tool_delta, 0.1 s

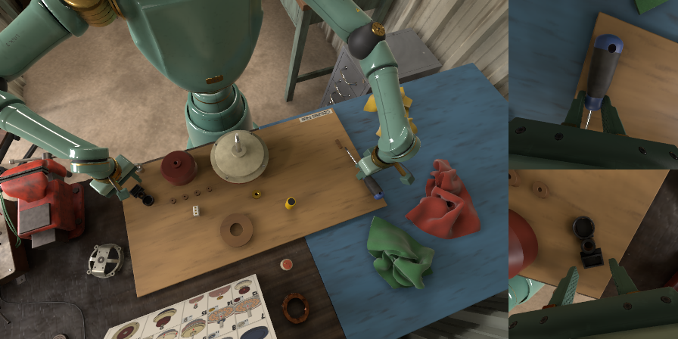R -386 751 249, 0 100 1, -59 1 -81, 51. L 362 767 298, 0 100 0, -91 0 -41, 26. Base. Camera 801, 0 93 38, 100 0 0

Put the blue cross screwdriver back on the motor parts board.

R500500500 L499501502500500500474 B500500500
